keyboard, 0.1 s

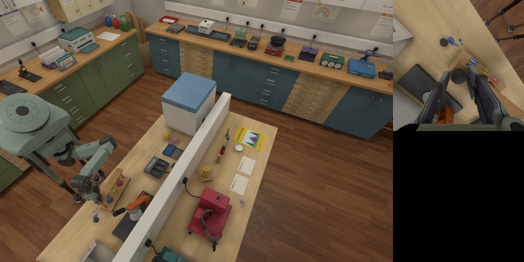R -605 1222 456, 0 100 0, -38 0 93, 38. Base. Camera 1384, 1 77 64, 100 -1 0

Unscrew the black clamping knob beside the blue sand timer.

> e11
